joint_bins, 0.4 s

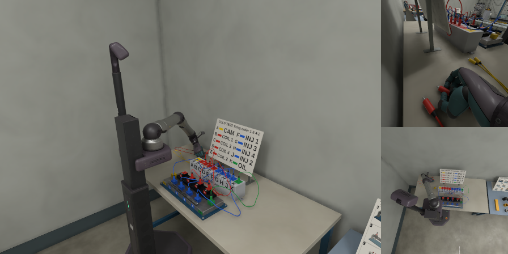R joints -27 91 5 39 139 -85 10, 610 137 -4, 38 -36 -85, -68 -73 0, 2, tips 18 34 104, 19 58 106, 6 44 72, -10 40 64, -21 39 57. Torso joints 805. Base. Camera -579 -1273 903, 56 76 -32, 79 -61 -4

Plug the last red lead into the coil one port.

129 119 129 137 128 128 129 0 128 131 127 129 125 127 128 128 126 128 128 125 128 128 126 128 128 128 128
